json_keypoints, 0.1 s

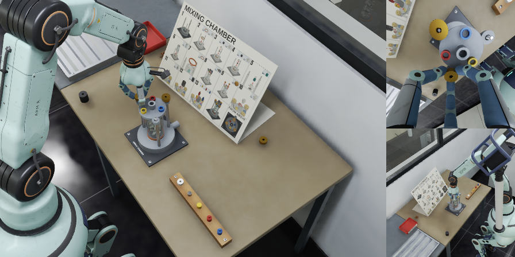R 360 150 190, 0 0 -100, -98 -21 0, 21, tips 0 -17 146, 16 10 146, -17 10 146. Base. Camera -9 -684 1235, 33 49 -81, 82 -57 -1
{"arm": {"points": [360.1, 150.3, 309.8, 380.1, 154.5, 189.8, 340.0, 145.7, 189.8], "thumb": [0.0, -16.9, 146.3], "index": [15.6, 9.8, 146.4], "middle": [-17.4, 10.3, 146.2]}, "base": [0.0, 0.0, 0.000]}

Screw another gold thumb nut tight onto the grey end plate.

{"arm": {"points": [359.8, 150.6, 308.2, 372.5, 152.9, 188.2, 346.9, 147.7, 188.2], "thumb": [0.0, -9.2, 142.9], "index": [4.9, 4.0, 141.3], "middle": [-6.1, 3.6, 140.8]}, "base": [0.1, 0.1, 0.000]}
